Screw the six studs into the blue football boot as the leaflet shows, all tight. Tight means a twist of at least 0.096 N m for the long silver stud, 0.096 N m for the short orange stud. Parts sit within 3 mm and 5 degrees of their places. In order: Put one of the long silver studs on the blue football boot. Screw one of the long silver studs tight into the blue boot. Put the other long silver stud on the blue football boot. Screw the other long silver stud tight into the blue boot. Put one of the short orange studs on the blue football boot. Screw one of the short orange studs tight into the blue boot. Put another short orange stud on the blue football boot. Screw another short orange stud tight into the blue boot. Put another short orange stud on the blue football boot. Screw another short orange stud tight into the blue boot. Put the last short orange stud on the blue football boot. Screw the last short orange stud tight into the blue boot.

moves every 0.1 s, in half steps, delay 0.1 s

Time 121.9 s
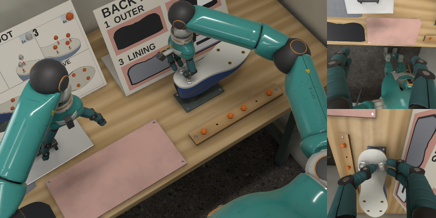C558 R503809477500600500431500573021t500481645i512518646m488519646e573766454 L440758395500600500586500551126t500575645i512426647m488426647e415734334

R500500500500394500500
R499500502502394501500
R499502502500400500500
R500500500500438500500
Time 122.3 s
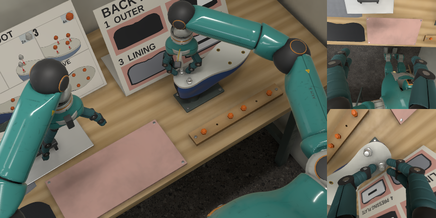C558 R503809477500600500400500502021t500481645i512518646m488518646e573766454 L440758396500600500586500551126t500575645i512426647m488426647e415734334

R500500500500478500500
hold
hold
R502500501500496500500t500504500i500497500m500497500
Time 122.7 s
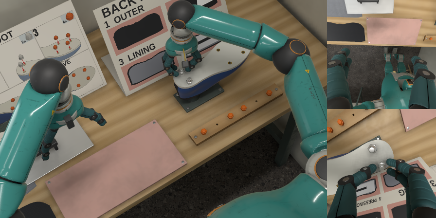C558 R503809477500600500401500484021t500481645i512518646m488518646e573766454 L440758396500600500586500551126t500575645i512426647m488426647e415734334

R503500499500490500500i500496500
Rt500504500m500496500
R500500500t500504500i500496500m500496500
Rt500504500i500496500
